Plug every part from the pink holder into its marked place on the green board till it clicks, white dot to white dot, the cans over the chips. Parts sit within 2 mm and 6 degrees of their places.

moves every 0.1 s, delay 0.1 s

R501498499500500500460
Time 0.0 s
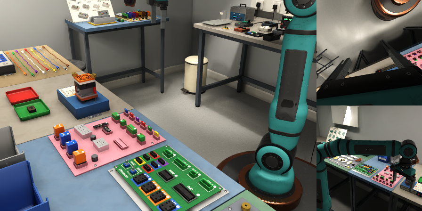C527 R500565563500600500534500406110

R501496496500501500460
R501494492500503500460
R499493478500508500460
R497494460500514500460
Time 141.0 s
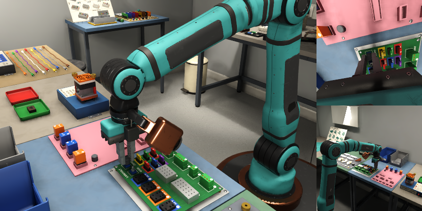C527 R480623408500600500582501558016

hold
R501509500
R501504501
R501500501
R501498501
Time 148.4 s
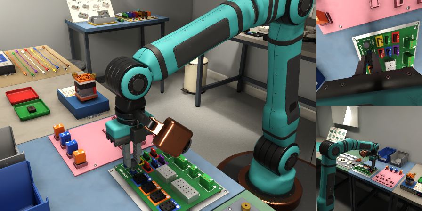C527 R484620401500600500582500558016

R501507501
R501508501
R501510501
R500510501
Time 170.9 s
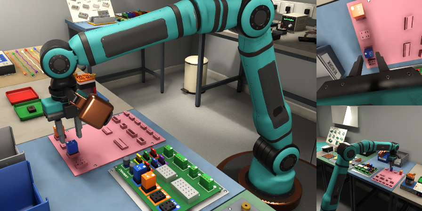C527 R439616424500600500582500558037

R501500501
hold
hold
hold
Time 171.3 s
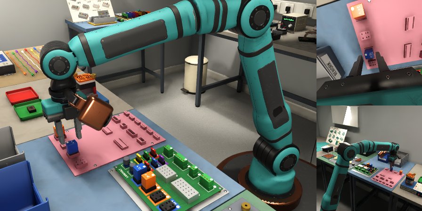C527 R439617424500600500582500558037

hold
hold
R501498500
hold
R501498499
hold
R501499500
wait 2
R501501500
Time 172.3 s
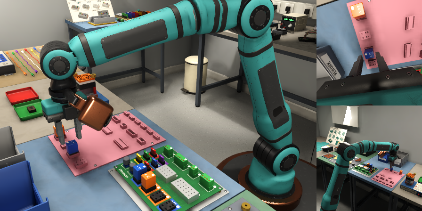C527 R439616424500600500582500558037

R501504500
R501509500
R501512501
R501513501
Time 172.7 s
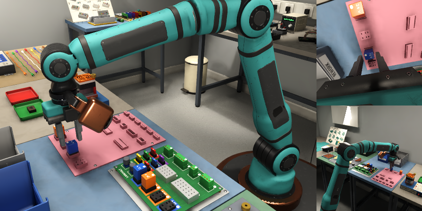C527 R439618424500600500582500558037

R501512501
R501509500
R501506500
hold
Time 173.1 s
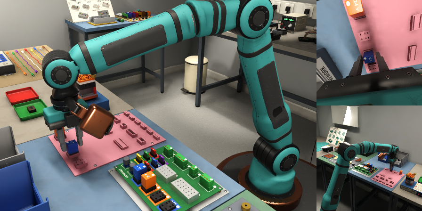C527 R439623424500600500582500558037

hold
hold
R501499500500500500462
hold
hold
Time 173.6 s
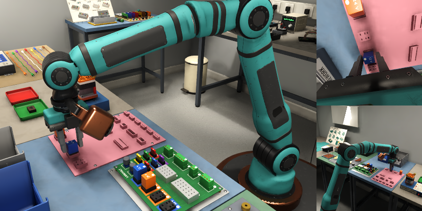C527 R439623424500600500582500558031

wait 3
R501491501
R502482499500502500500
R508465495500510500500
R517455488500521500500
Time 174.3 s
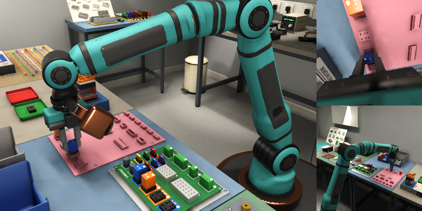C527 R439622424500600500582500558026

R529459478500537501500
R539471470500550501500
R545486465500559500500
R548494464499562500500
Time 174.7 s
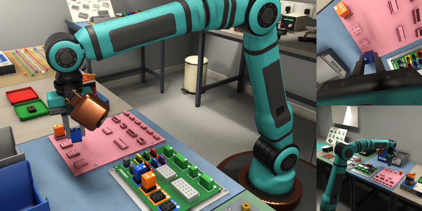C527 R446609418500600501596500527026

R548498464499563500500
R548499464499563501500
R548499464499563501500
R548499464499563500500
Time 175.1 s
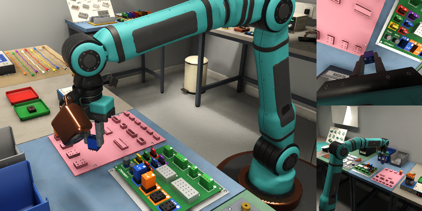C527 R461608406500600501591500459026

R548499464499563500500
R547498464499563500500
R547498464500563500500
R547499464500563500500
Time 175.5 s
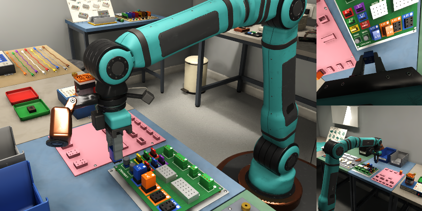C527 R477608394500600500542500409026

R548499464500563500500
R548500464500563500500
R547501464500563500500
R543509467500558500500
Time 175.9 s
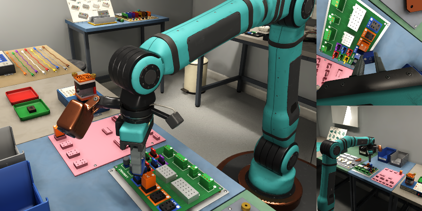C527 R492608382500600500473500404026

R537520472499550500500
R527526481499536500500
R516525489499521500500
R507517496500510499500
